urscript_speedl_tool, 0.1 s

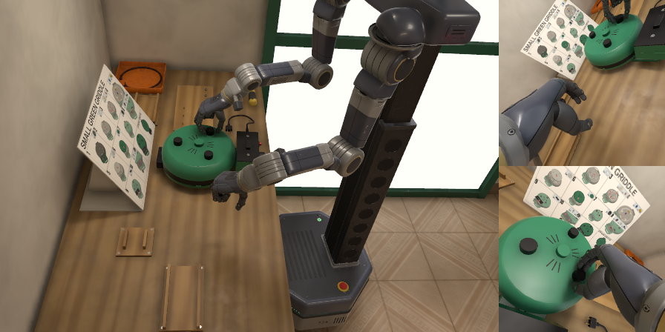R -55 971 1180, 1 100 0, -100 1 1, 31, tips 15 24 125, 24 70 125, 6 70 126, -10 41 64, -22 39 58. L 20 929 823, 0 100 0, 82 0 -57, 41, tips 15 -19 125, 24 -74 125, 6 -75 125, -10 -40 66, -21 -39 59. Base. Camera 1092, 5 69 72, 100 -8 0

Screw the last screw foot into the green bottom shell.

speedl(in_tool([0.000, 0.000, 0.000, 0.02, -0.02, -1.65]), a=5) # right
rq_move(174) # right
set_thumb([0.000, 0.000, 0.000]) # right
set_index([0.000, 0.000, 0.000]) # right
set_middle([0.000, 0.000, 0.000]) # right
set_ring([0.000, 0.000, 0.011]) # right
set_little([0.000, 0.000, 0.000]) # right
speedl(in_tool([0.000, 0.000, 0.000, 0.00, 0.00, 0.00]), a=5) # left
rq_move(146) # left
set_thumb([0.000, 0.000, 0.000]) # left
set_index([0.000, 0.000, 0.000]) # left
set_middle([0.000, 0.000, 0.000]) # left
set_ring([0.000, 0.000, 0.000]) # left
set_little([0.000, 0.000, 0.000]) # left
set_base([0.000, 0.000, 0.00])
